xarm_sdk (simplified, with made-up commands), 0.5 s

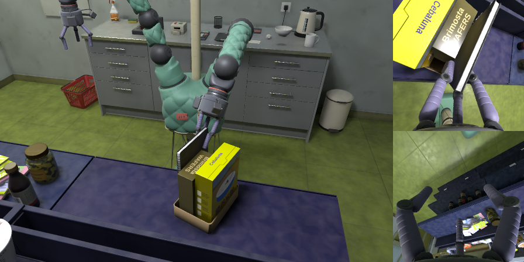R 375 -436 322, 0 0 -100, 0 100 0, 102. L 797 166 192, 58 -23 -78, 43 -73 53, 21. Camera 1507 288 743, -80 -15 -57, -18 98 -1
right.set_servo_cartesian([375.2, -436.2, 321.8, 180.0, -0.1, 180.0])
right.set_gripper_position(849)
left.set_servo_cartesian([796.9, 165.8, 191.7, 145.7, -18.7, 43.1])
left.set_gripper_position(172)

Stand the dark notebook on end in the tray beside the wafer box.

right.set_servo_cartesian([375.1, -436.3, 321.8, 180.0, 0.0, 180.0])
right.set_gripper_position(850)
left.set_servo_cartesian([796.6, 165.8, 178.4, 145.4, -18.9, 43.2])
left.set_gripper_position(0)
